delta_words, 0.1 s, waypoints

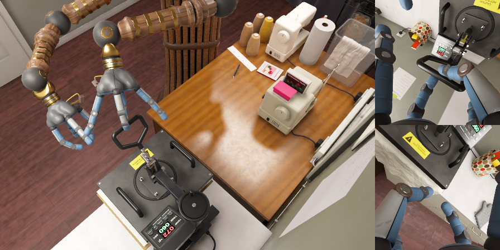R -398 950 511, 50 71 -50, -71 0 -71, 31, tips 0 -26 179, 146 0 158, 0 25 179, -146 0 158. L -201 766 473, 16 67 -73, -15 74 65, 9, tips 0 16 178, 122 0 175, -2 -13 178, -128 0 172. Camera 2146, 0 85 52, 100 0 0

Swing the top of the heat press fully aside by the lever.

R up 1 tipaway 0 close 1i500500500m500500500r501500500 L left 1 up 2 away 1 tipaway 0 close 9t499476484i507500495m504532476r503500501
